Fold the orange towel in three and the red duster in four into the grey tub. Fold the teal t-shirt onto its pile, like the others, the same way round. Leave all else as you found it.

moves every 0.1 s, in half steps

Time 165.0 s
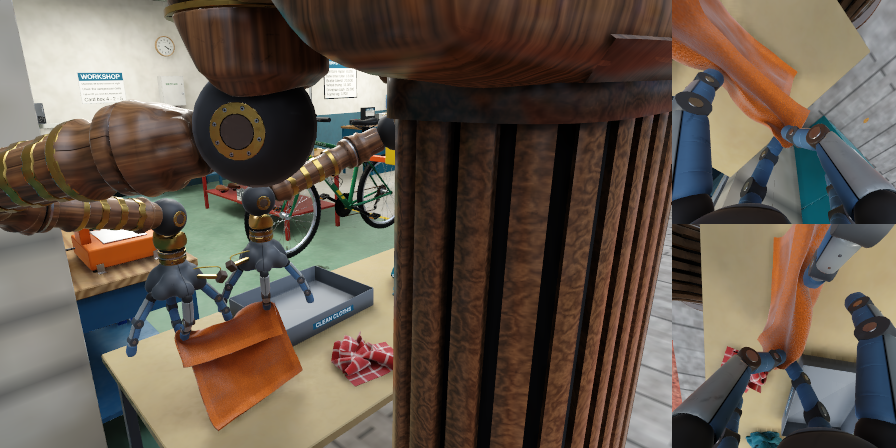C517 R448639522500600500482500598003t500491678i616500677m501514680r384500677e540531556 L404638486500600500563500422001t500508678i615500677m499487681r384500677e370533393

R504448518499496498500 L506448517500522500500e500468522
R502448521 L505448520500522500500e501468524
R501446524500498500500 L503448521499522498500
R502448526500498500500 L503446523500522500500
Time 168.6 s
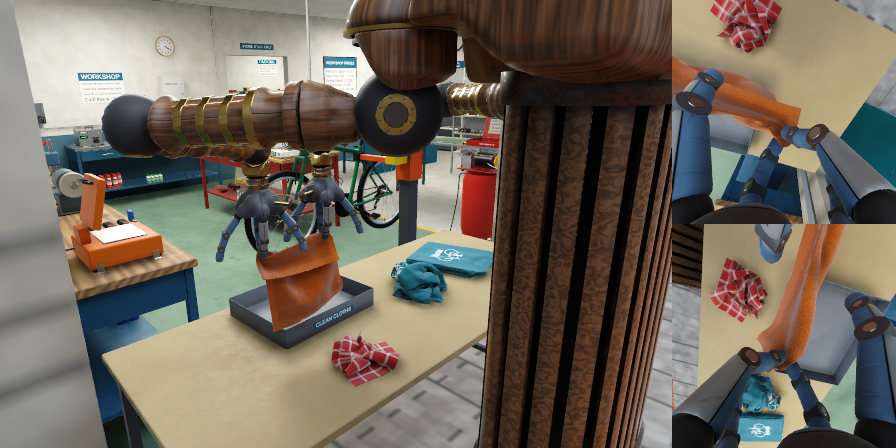C517 R488612584500600500474500597003t500491678i616500677m500514680r384500677e586515610 L447612545500600500531500405001t500508678i615500677m498487681r384500677e416518448

B506441504
B506445503
B506449503
B505455503
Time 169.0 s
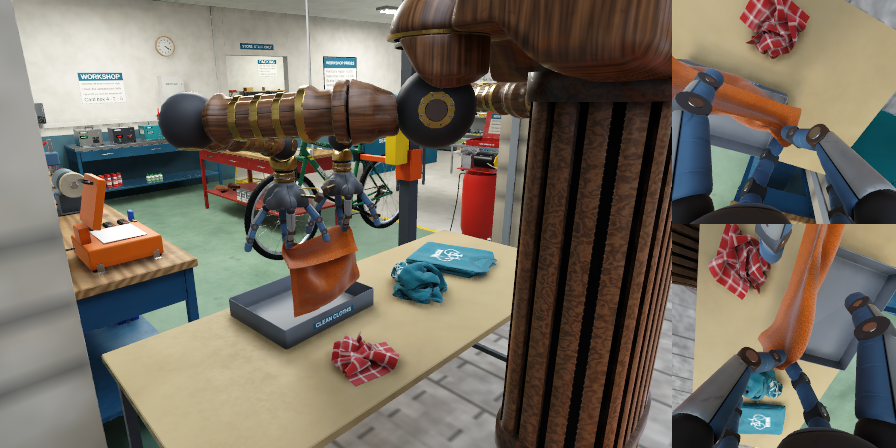C517 R503612602500600500473500596003t500491678i616500677m500514680r384500677e600515629 L462612563500600499532499405001t500508678i615500677m498487681r384500677e432518465

B504461503
B503467502
B503474502
B502482501
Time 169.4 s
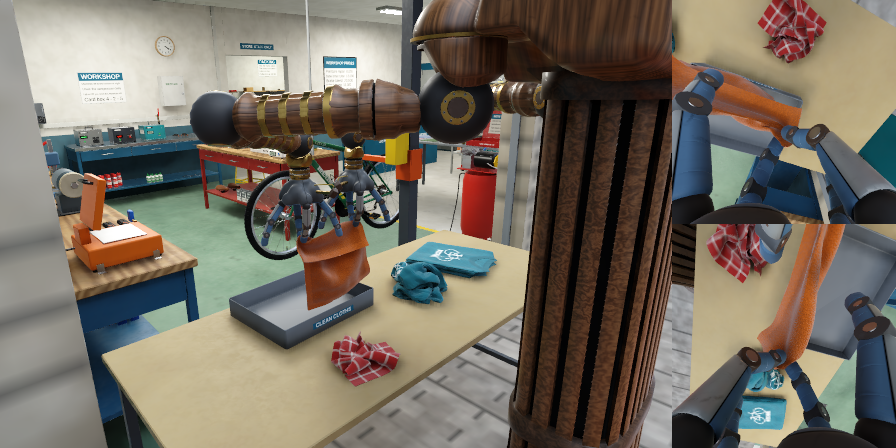C517 R512612613500600500472500596003t500491678i616500677m500514680r384500677e609515640 L471612574500600499532499405001t500508678i615500677m498487681r384500677e442518475

B501490500
hold
hold
hold
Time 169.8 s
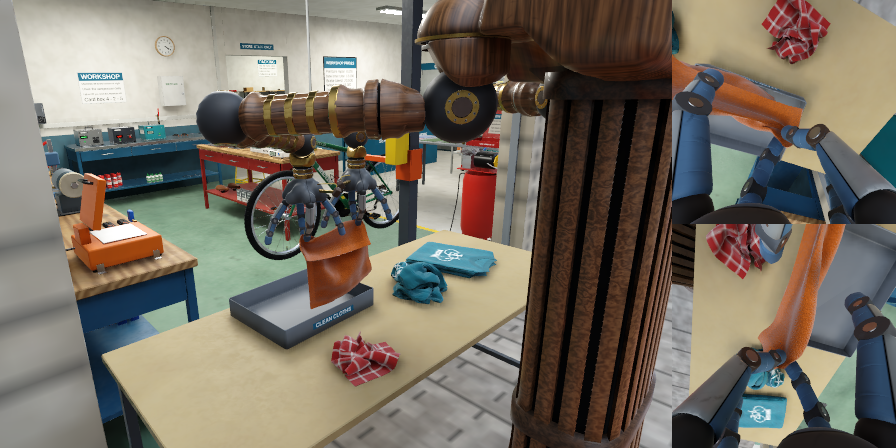C517 R513612615500600500472500596003t500491678i616500677m500514680r384500677e610515642 L473612575500600499532499405001t500508678i615500677m498487681r384500677e443518477

hold
hold
hold
hold
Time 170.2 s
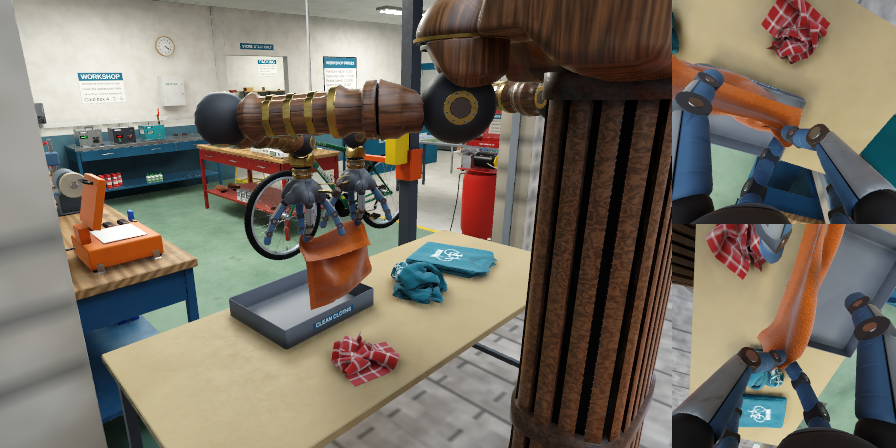C517 R513612615500600500472500596003t500491678i616500677m500514680r384500677e610515642 L472612575500600500532500405001t500508678i615500677m498487681r384500677e443518478

hold
hold
hold
hold
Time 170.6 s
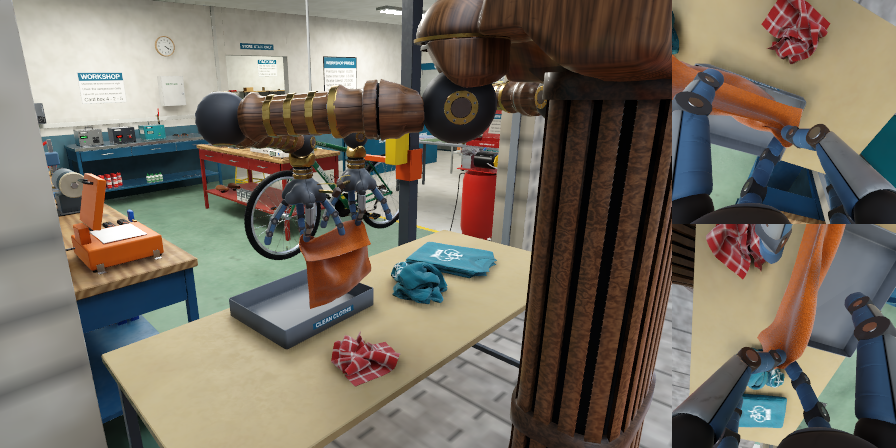C517 R513612615500600500472500596003t500491678i616500677m500514680r384500677e610515642 L472612575500600500532500405001t500508678i615500677m498487681r384500677e443518478

hold
hold
hold
hold
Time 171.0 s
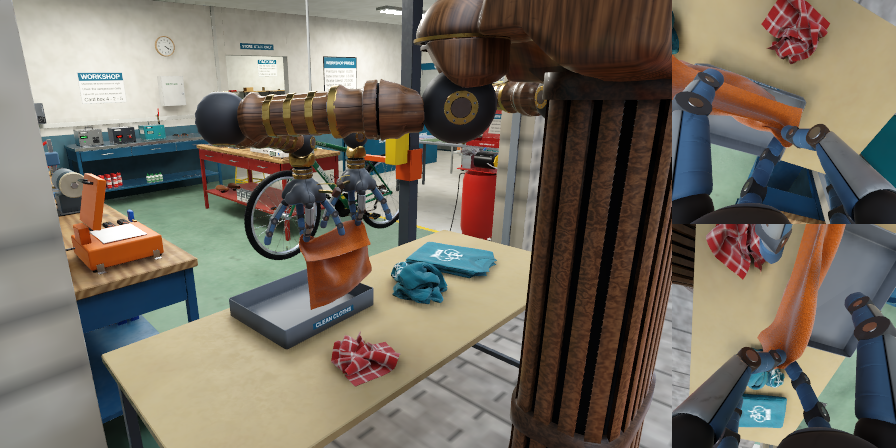C517 R513612615500600500472500596003t500491678i616500677m500514680r384500677e610515642 L472612575500600500532500405001t500508678i615500677m498487681r384500677e443518478

hold
hold
Li494500502r506500502
Li489500504r510500503
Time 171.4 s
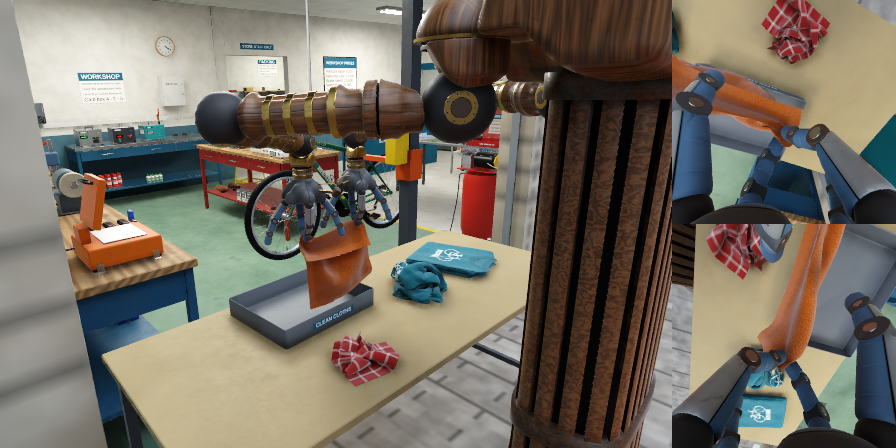C517 R513612615500600500472500596003t500491678i616500677m500514680r384500677e610515642 L472612575500600500532500405001t500508678i612500678m498487681r387500678e443518478

Li482500506r518500506
Li482500505r518500505
Li482500504r518500505
Li482500503r518500503
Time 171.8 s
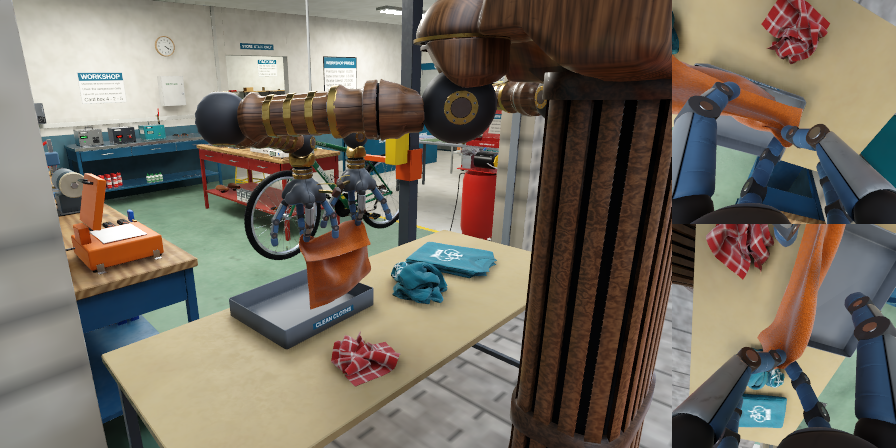C517 R513612615500600500472500596003t500491678i616500677m500514680r384500677e610515642 L472612575500600500532500405001t500508678i591500684m498487681r408500684e443518478

Li482500502r518500503
Li482500502r518500502
Li482500501r518500501
Li483500500r517500500
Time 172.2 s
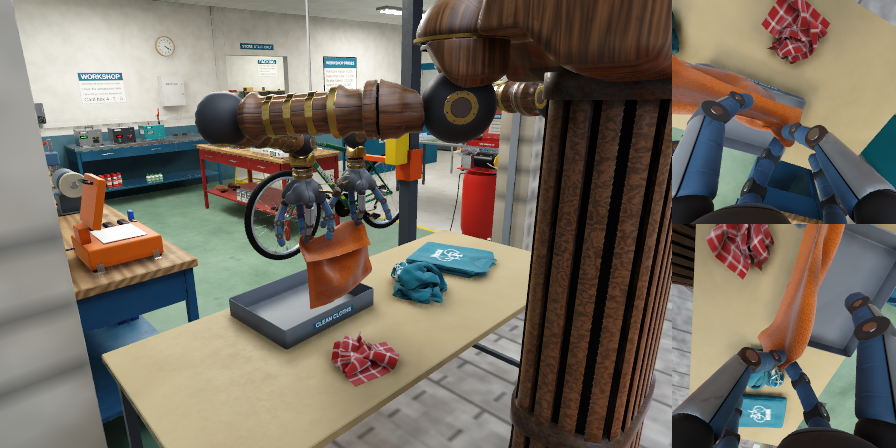C517 R513612615500600500472500596003t500491678i616500677m500514680r384500677e610515642 L472612575500600500532500405001t500509679i569500686m498488680r430500686e443518478

Lt500471478i488500499r513500499
Li492500498r509500498
Li494500498r507500498
Li494500498r506500498
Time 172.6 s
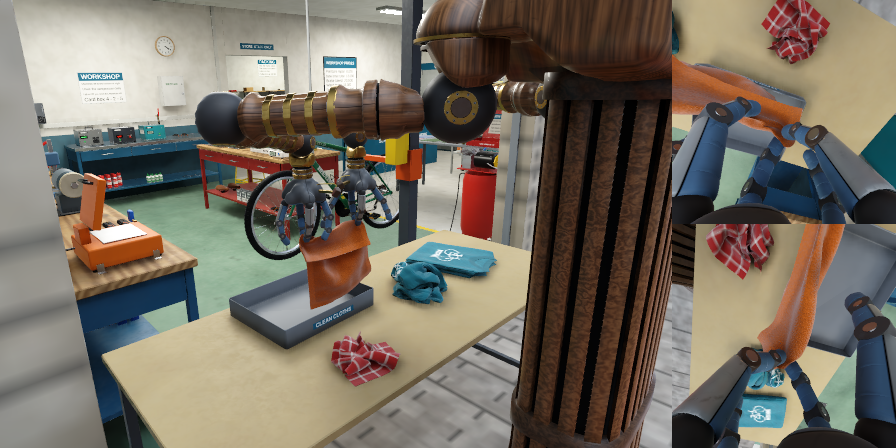C517 R513612615500600500472500596003t500491678i616500677m500514680r384500677e610515642 L472612575500600500532500405001t500509679i558500684m498488680r442500684e443518478

L504498498i494500498r506500498
Li494500498r506500498
Li495500497r505500497
L502498499i495500497r505500497
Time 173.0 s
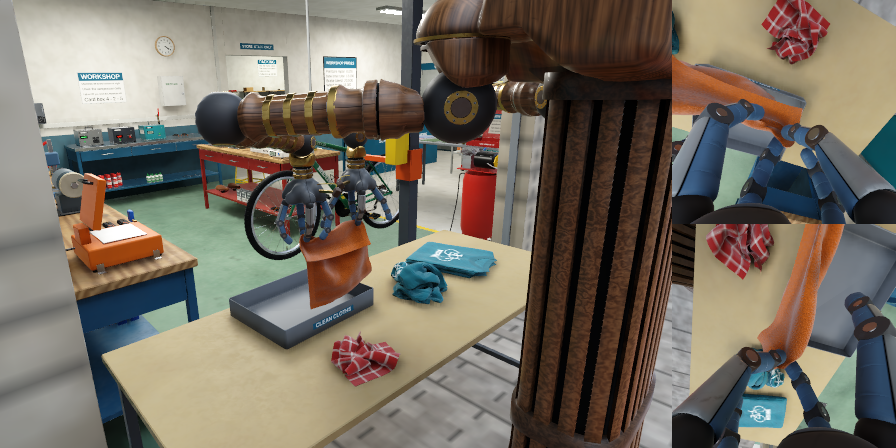C517 R513612615500600500472500596003t500491678i616500677m500514680r384500677e610515642 L473612575500600500532500405001t500508679i551500681m498487680r449500681e443518478

Li496500497r504500497
hold
Ri498500500r503500500
Ri482500506r518500506
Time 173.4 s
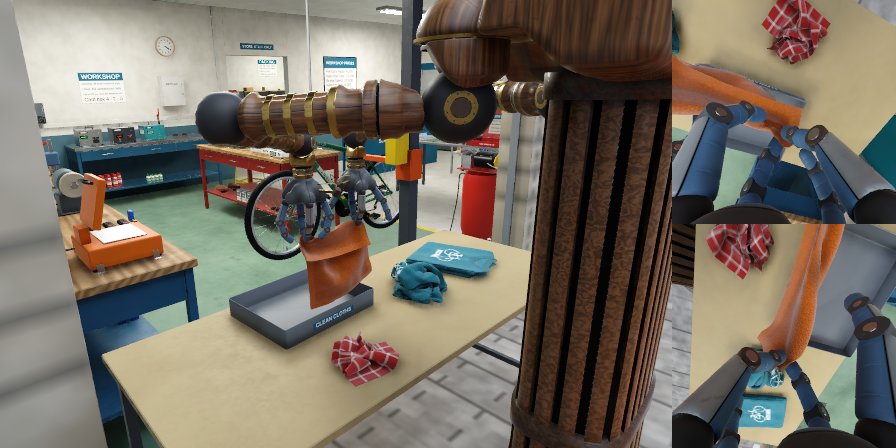C517 R513612615500600500472500596003t500491678i614500678m500514680r387500677e610515642 L473612575500600500532500405001t500507678i547500679m498486681r453500679e443518478

Ri482500506r518500506
Ri482500506r518500505
Ri482500504r518500504
Ri482500503r518500503
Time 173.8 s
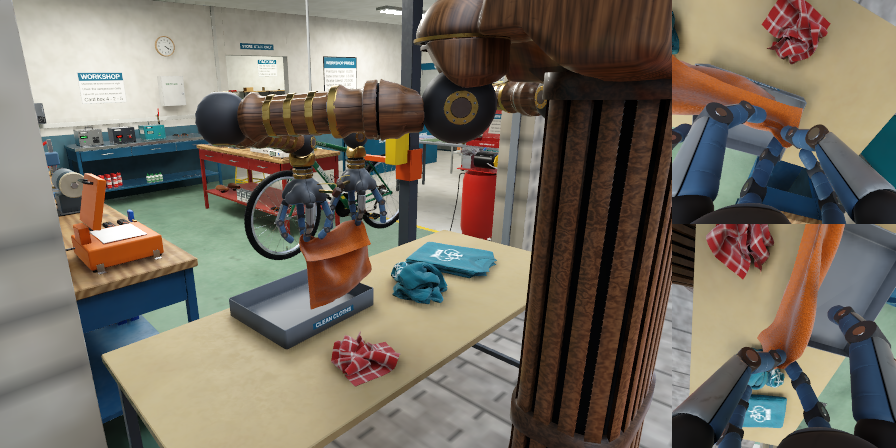C517 R513612615500600500472500596003t500491678i591500685m500514680r410500684e610515642 L473612575500600500532500405001t500507678i547500679m498487681r453500679e443518478

Ri482500503r518500502
Ri482500502r518500501
Ri483500501r518500500
Rr516500500
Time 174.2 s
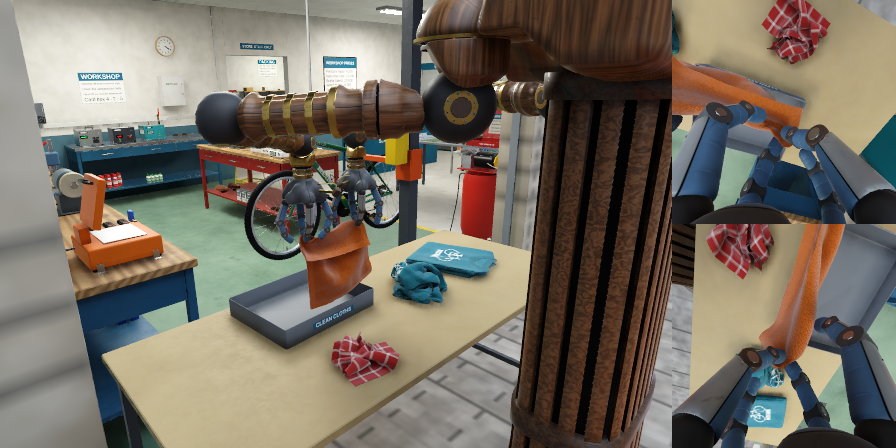C517 R513612615500600500472500596003t500490679i569500687m500513679r432500685e610515642 L473612575500600500532500405001t500507678i547500679m498487681r453500679e443518478

Ri491500499r513500499
Ri494500499r509500498
Ri495500498r506500498
Ri495500498r505500498
Ri495500498r505500498
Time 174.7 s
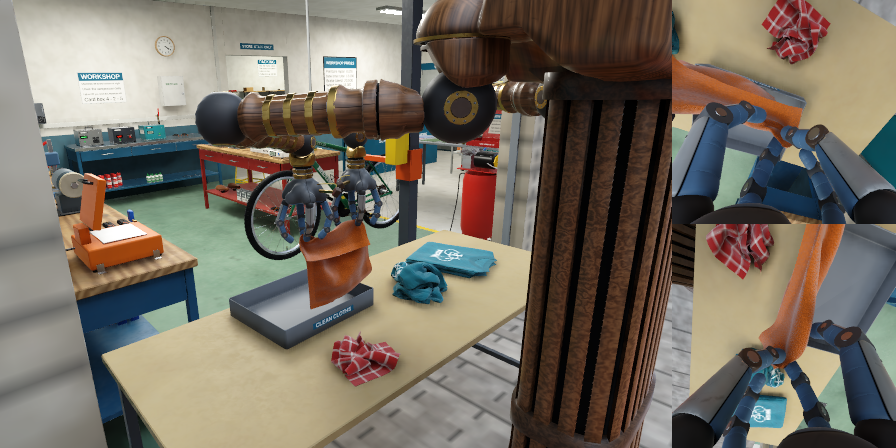C517 R513612615500600500472500596003t500491679i560500685m500513679r445500683e610515642 L473612575500600500532500405001t500507678i547500679m498487681r453500679e443518478

Ri494500498r505500497
R504498500i494500498r505500497
Ri495500498r505500497
R502498499i495500497
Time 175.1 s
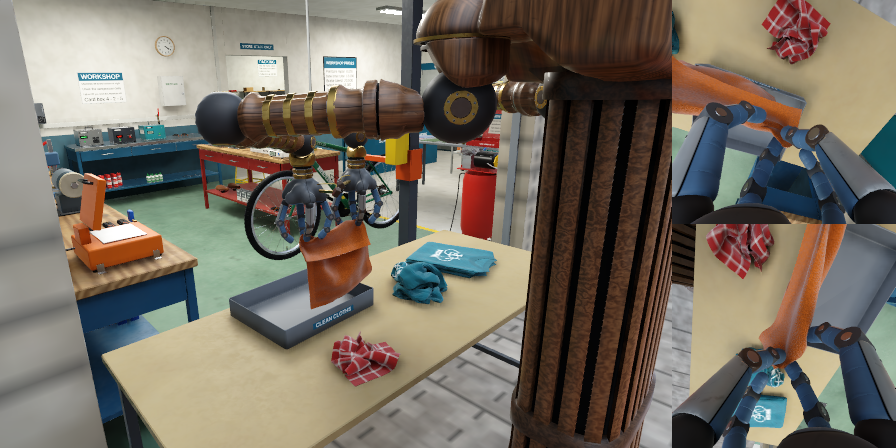C517 R513612615500600500472500596003t500491679i553500682m500513680r451500679e611515642 L473612575500600500532500405001t500507678i547500679m498487681r453500679e443518478

Ri495500497
Ri495500497
hold
hold
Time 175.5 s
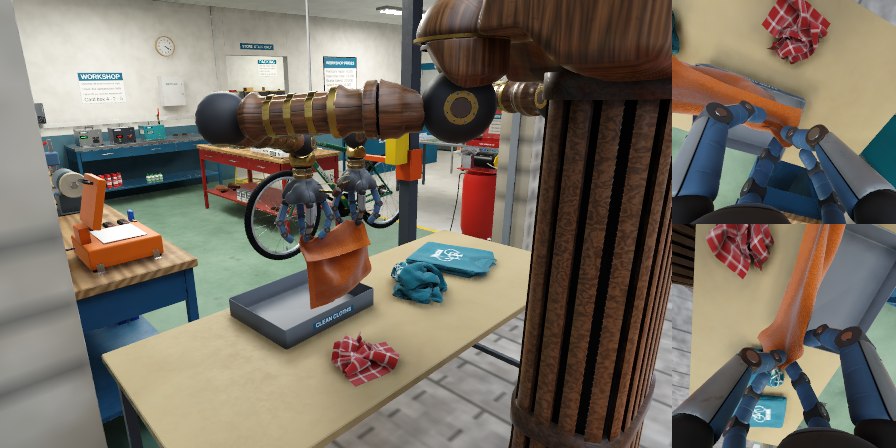C517 R513612615500600500472500596003t500492678i548500679m500514680r452500679e611515642 L473612575500600500532500405001t500507678i547500679m498487681r453500679e443518478

hold
R497500504504498503500 L497498504504498503500
R491502509506494504500 L491498509506496504500
R486506513509492505500 L486500513507494505500
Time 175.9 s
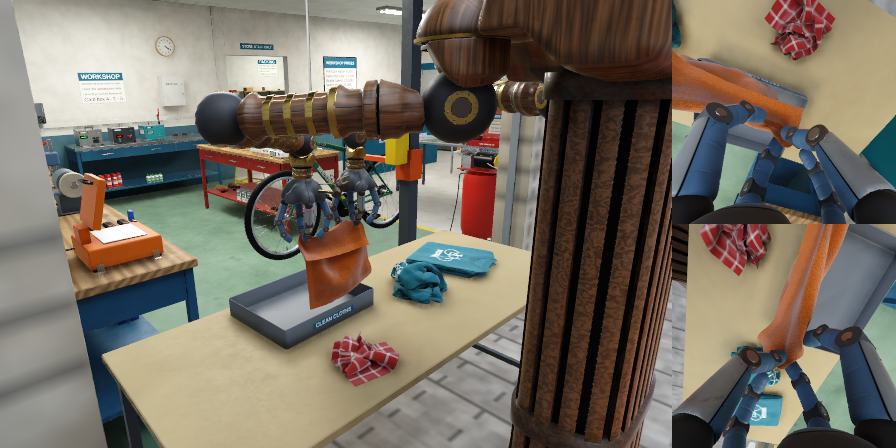C517 R512613617499600503470496595003t500492678i548500679m500514680r452500679e610515642 L471612577498600503534503406001t500507678i547500679m498487681r453500679e443518477

R482508518510490506500 L481500516510494506500
R480508519512490507500 L480500519511494508500
R480508519512490507500 L480500519512492510500
R482508518512490507500e489500496 L482500518513492509500e500504500
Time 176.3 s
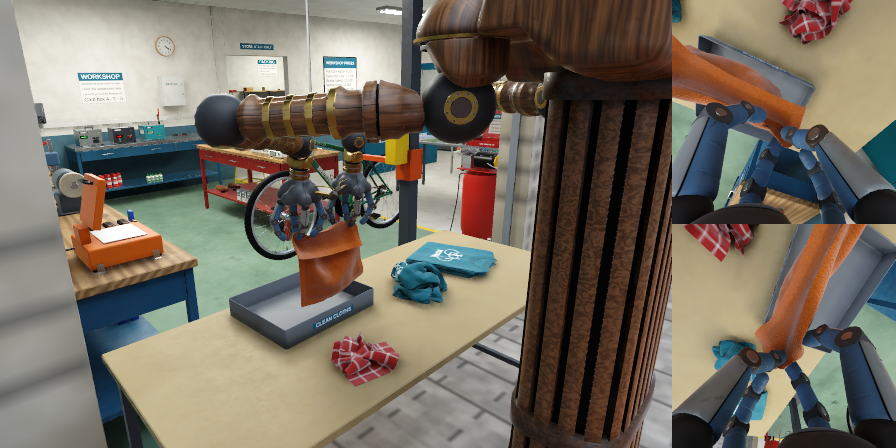C517 R507615622493599511463487592003t500492678i548500679m500514680r452500679e608516642 L466612582492599510539513409001t500507678i547500679m498486681r453500679e443518477

R482508518512490507500e487498497 L482498518512492507500e501502502
R480508519512488507500e487500497 L480498519512492507500e501506502
R481508520512488507500 L480500519511492508500e501510502
R481508520513490509500 L480500519511492508500e501508502
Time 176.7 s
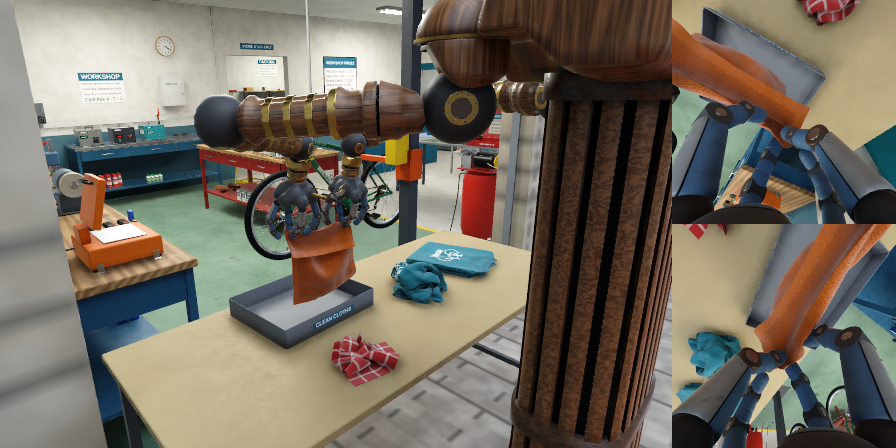C517 R502617626487597520456476587003t500492678i548500679m499514680r452500679e606515641 L461613587486597518544523413001t500507678i547500679m498486681r453500679e443519476

R480508519512490510500 L480500519513492509500e501506502
R482508518511490508500 L482500518513494509500
R483508520512490507500 L482498518511494508500
R483510520512490507500 L480500519511492508500
